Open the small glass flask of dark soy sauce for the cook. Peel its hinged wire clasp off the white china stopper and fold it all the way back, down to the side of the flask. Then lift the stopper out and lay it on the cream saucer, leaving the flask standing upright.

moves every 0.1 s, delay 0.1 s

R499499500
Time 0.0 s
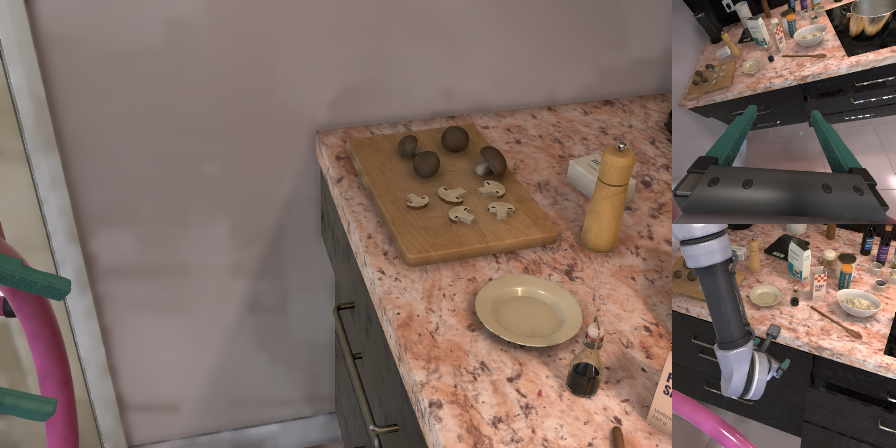C536 R452598352575560527508532406080e414475380

R502500501
R506502504
R514506509499501501500
R524509514497501502500
R533512519497502503500
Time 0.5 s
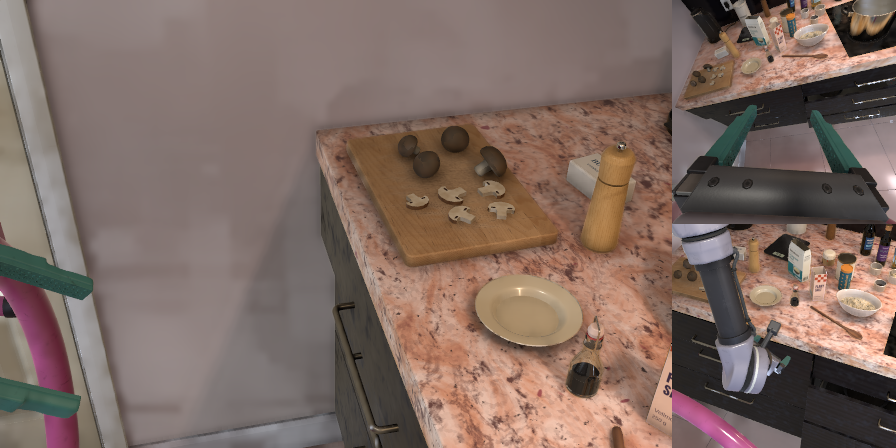C536 R458601355575562525507531405080e418475383

R540515522496502504500
R543516524496502504500
R544516524496502504500
R544516524496502503500e524506525
R544516525496502503500
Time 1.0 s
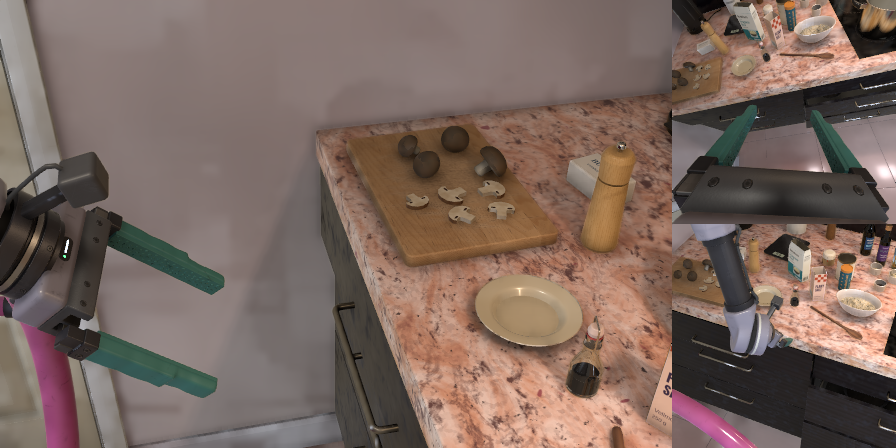C536 R481610367571568519502524403080e432478396

R543516525496503504500
R544515525496502504500
R544515525495502503500
R544516524495502503500
R543516525496502504500e523514530
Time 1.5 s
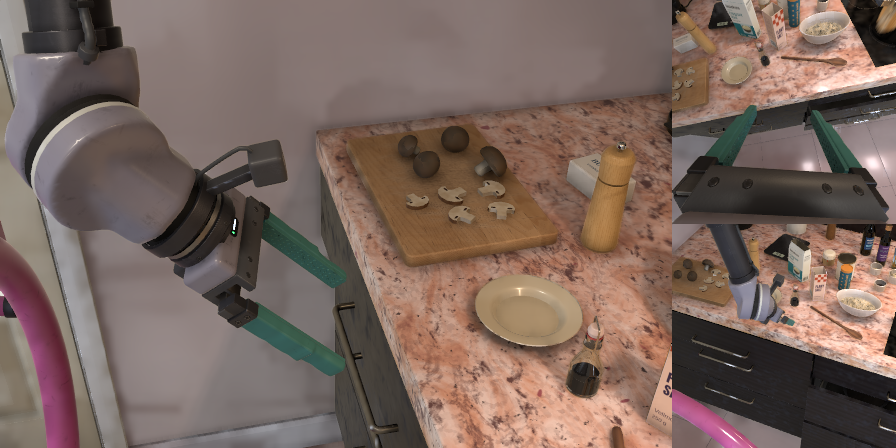C536 R505619381566574511497517401080e446484413

R543515524496502504500e521515528
R544515525496503503500e520517529
R544516525496503503500
R544516525496502503500
R543515524496502504500
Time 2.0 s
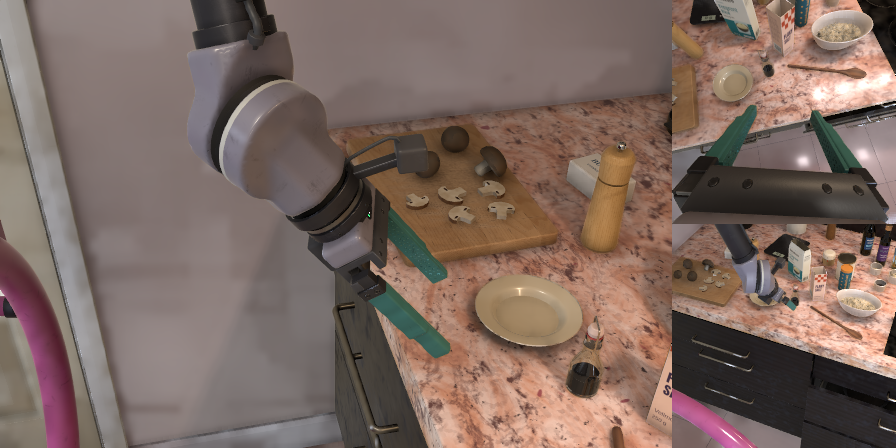C536 R529628394561579503492510401080e456493427

R544515524496502504500
R544515524495502503500
R540514523496502503500
R534512520497502503500
R526508513497501502500e510513494
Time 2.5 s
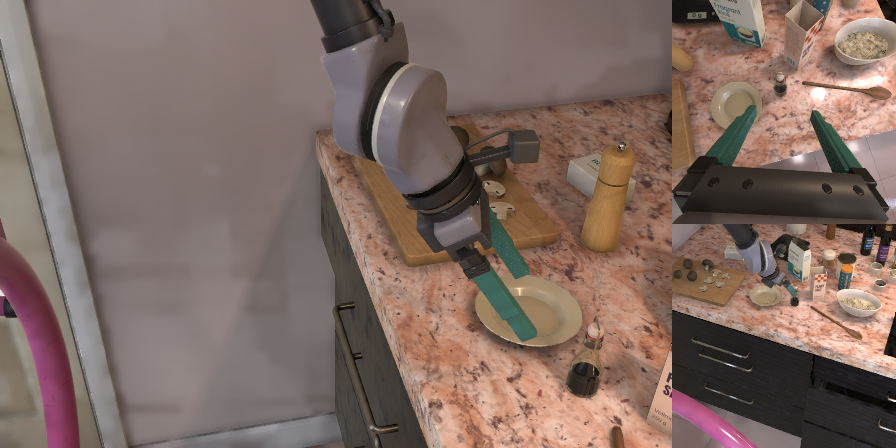C536 R551636406555583495488502401080e465503434

R518505510498501501500
R509501504
hold
hold
hold
R499499499
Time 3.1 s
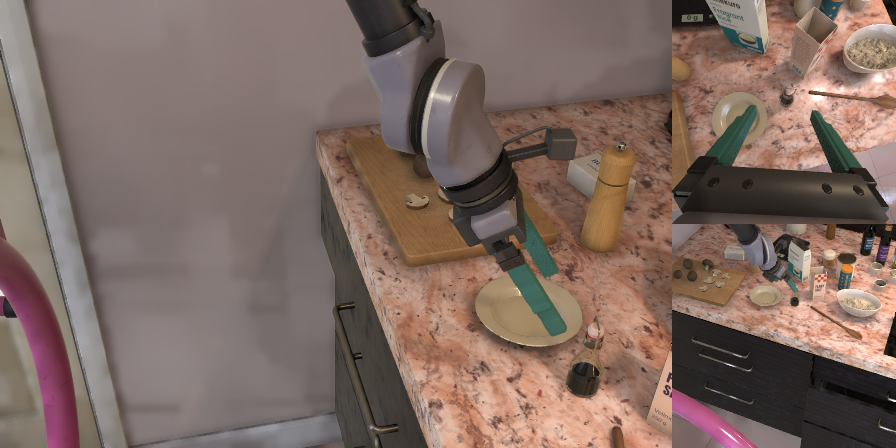C536 R556638408554584493487500401080e467506432

hold
R498499499
hold
hold
R499500499500499501460
R500504499500499503500
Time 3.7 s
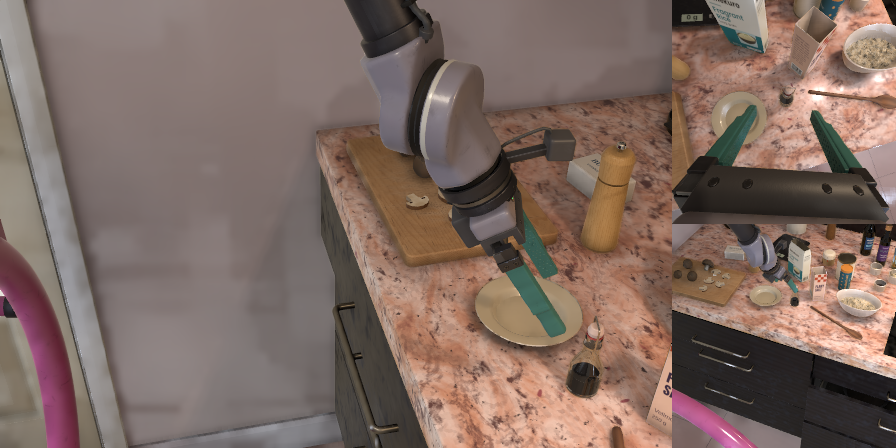C536 R556638408554584493488500401080e467506431

R505504496500500504500
R508505496501500505500
R511502494501499506500
R512501494501499506500
R511503496501499506500
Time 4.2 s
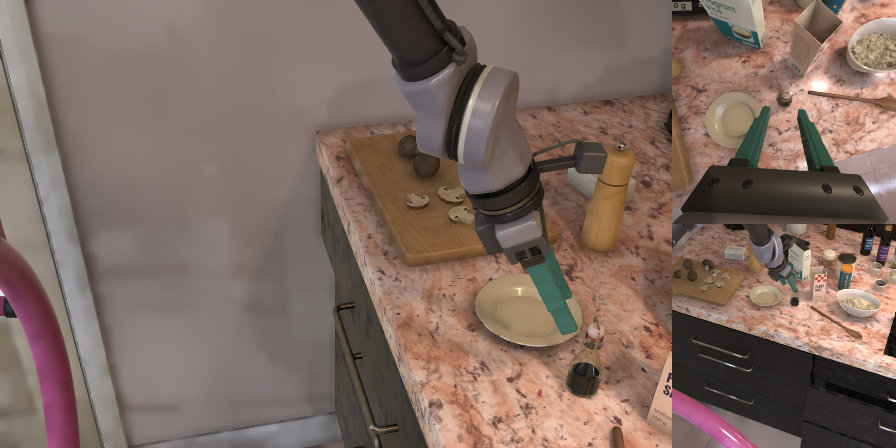C536 R560640406545589494488499401040e467512399

R511508499502499508500
R515513497502499513500
R515515497502499514500e514551475
R508513499502499511500
R502507499501499507500
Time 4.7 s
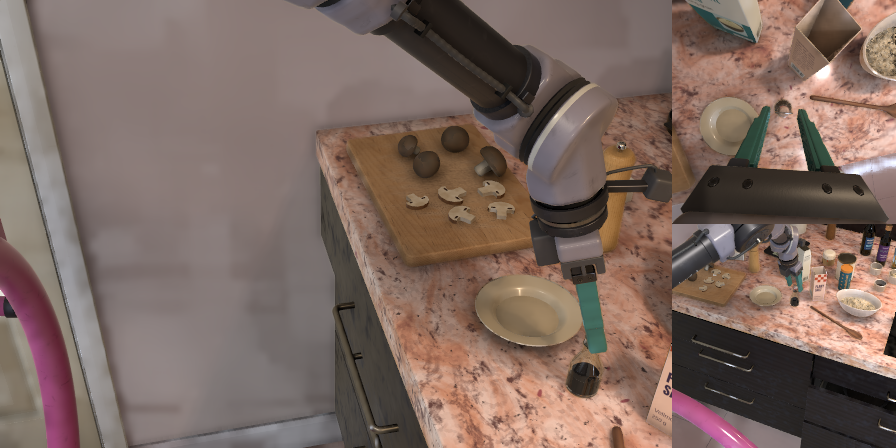C536 R567647405527596497490500401040e472531385

hold
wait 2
R499499500500500500460
hold
hold
R499499499
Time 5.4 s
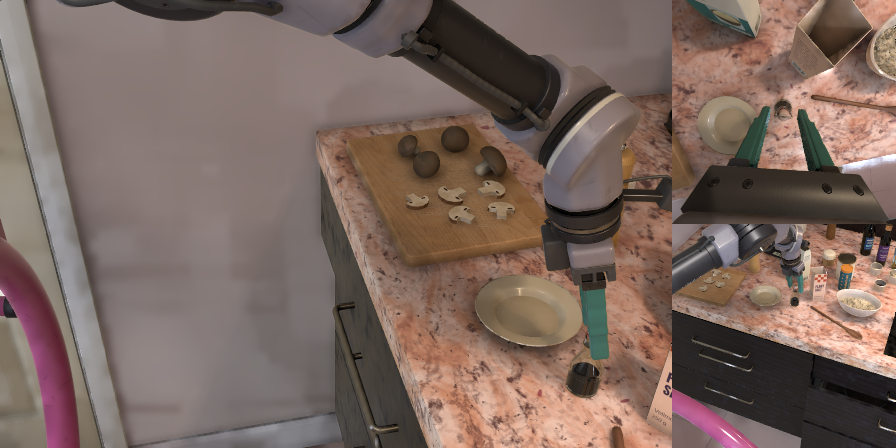C536 R567648405524597498491500400032e472534385

hold
hold
hold
hold
R499502500501500499500
